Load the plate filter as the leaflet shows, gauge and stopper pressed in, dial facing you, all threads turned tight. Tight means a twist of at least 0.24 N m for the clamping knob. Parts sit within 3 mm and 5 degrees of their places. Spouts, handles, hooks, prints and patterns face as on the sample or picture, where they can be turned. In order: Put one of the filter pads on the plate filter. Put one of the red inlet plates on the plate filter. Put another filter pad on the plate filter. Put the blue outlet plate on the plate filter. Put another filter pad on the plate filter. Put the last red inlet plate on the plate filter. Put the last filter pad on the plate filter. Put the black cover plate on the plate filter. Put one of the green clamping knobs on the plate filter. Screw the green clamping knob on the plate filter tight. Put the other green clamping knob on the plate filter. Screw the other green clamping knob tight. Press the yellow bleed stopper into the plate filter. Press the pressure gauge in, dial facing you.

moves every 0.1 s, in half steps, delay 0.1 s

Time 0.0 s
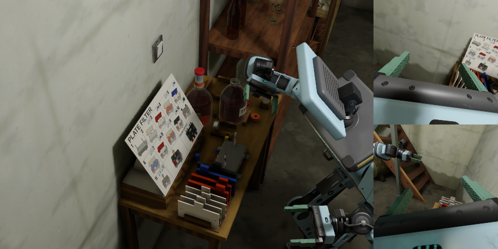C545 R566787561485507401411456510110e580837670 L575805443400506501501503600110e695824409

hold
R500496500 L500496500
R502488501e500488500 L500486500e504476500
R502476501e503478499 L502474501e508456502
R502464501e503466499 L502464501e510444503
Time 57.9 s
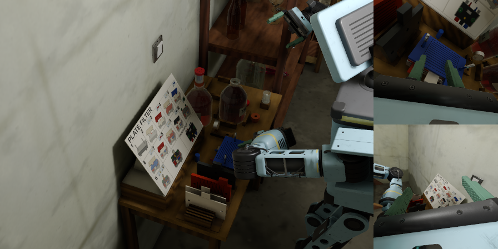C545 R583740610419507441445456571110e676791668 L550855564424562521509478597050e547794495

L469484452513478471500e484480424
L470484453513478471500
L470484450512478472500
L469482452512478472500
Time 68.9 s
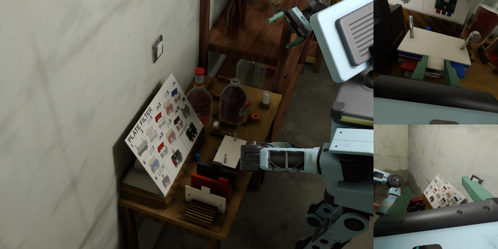C545 R583740610419507441445456571110e676791668 L556866570414539535537500593042e556801509

L500500500
hold
hold
L500490500
L498480499
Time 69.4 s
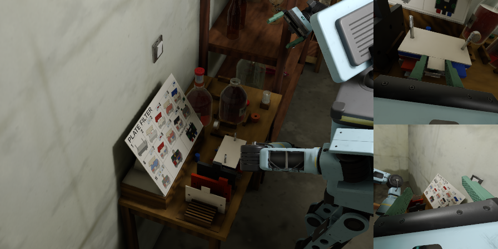C545 R583740610419507441445456571110e676791668 L556866570414539535537500593040e556801509

L496468495502496496500
L494464490505492491500
L488468480507486483500
L485476472510482476510
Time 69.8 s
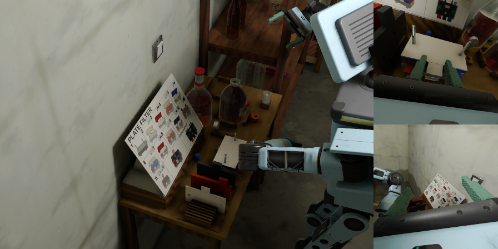C545 R583740610419507441445456571110e676791668 L555860569415541533535497594040e553798507

L483484468512480472500
L483488468512478472500
L483488468512478472500
L484488467512478472500
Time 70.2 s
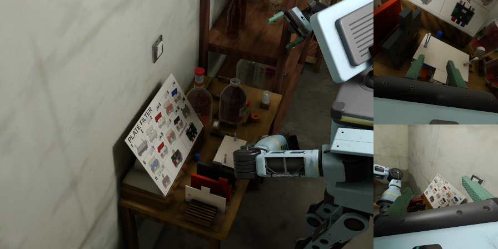C545 R583740610419507441445456571110e676791668 L552856562420555524518484597050e548795497

L484488467512478472500
L484488469512478472500
L484488469513478471500e489484447
L484490469513478471500
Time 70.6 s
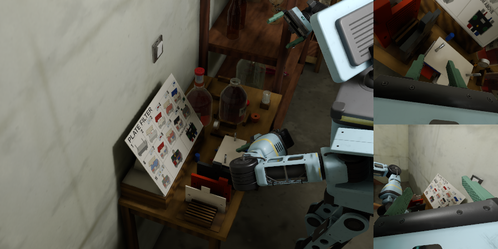C545 R583740610419507441445456571110e676791668 L548853555430569518498473596050e545793485

L484490469512478472500
L486490470512478472500
L486492470512478472500
L486494470512478472500
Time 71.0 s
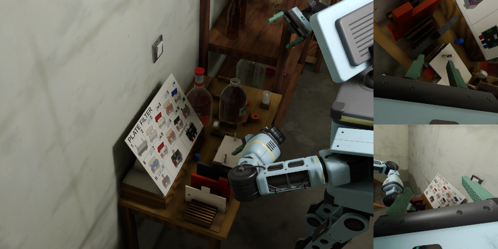C545 R583740610419507441445456571110e676791668 L545851548444582514475467591050e544790472

L486494470512478472500
L485494472512478472500
L485494472513478471500
L485494472513478471500
